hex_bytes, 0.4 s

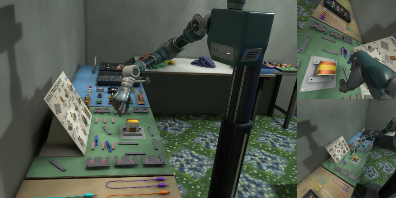R -92 539 1189, -4 100 0, -32 -1 -95, 37, tips 15 10 117, 15 81 115, 6 43 74, -10 40 66, -22 39 60. Base. Camera 644, 2 35 93, 100 -7 0

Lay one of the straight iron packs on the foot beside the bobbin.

4EE8D8A20840843ED6D3A81B88B7D58187927FD800800800800800800800800800800800800
